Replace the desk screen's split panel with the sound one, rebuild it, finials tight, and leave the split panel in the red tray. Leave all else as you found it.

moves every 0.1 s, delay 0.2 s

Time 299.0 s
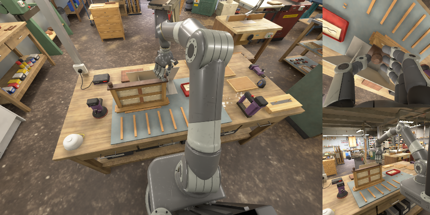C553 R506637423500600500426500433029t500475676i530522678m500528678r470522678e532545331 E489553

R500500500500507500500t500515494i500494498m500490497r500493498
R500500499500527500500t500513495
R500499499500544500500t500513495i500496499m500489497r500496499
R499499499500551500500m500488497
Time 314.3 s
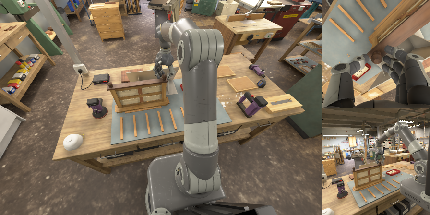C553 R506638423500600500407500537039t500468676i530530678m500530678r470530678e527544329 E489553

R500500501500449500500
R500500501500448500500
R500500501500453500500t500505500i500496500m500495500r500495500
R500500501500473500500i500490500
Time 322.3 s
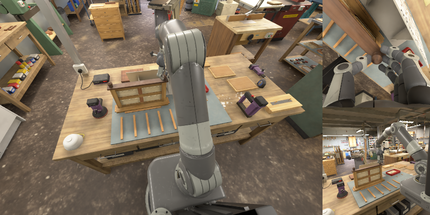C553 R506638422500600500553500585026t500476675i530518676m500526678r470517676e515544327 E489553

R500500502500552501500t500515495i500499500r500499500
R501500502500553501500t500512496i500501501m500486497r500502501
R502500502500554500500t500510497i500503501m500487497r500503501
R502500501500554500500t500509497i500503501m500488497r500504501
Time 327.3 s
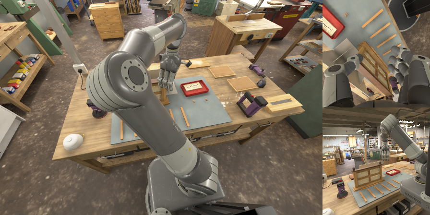C553 R514621389500600500455500411073t500450676i530548678m500547678r470548678e480543296 E489553

hold
hold
hold
hold
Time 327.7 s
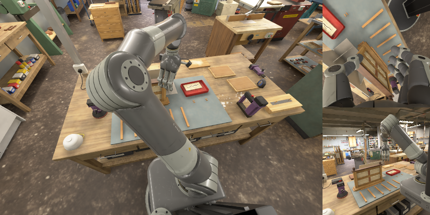C553 R514621389500600500455500411073t500450676i530548678m500547678r470548678e480543296 E489553

done
